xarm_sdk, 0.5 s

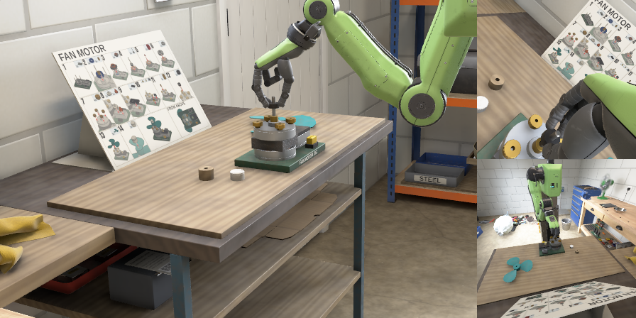R 487 -148 153, 0 0 -100, 100 2 0, 16, tips 15 29 124, 24 61 125, 6 59 125, -10 43 56. Base. Camera 78 1349 491, 30 -91 -29, -95 -30 -4
arm.set_servo_cartesian([487.2, -148.3, 152.8, 180.0, -0.1, 91.4])
arm.set_gripper_position(139)
arm.move_thumb(15.3, 29.1, 124.0)
arm.move_index(24.3, 60.6, 125.2)
arm.move_middle(5.6, 59.0, 125.2)
arm.move_ring(-9.8, 42.9, 55.6)
base.move(0.0, 0.0, 0.0)

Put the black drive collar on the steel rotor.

arm.set_servo_cartesian([487.3, -148.4, 135.9, 179.9, -0.1, 91.4])
arm.set_gripper_position(9)
arm.move_thumb(15.9, 42.6, 120.0)
arm.move_index(23.2, 54.9, 123.4)
arm.move_middle(5.8, 51.7, 122.0)
arm.move_ring(-9.8, 42.4, 55.7)
base.move(0.1, 0.0, 0.0)
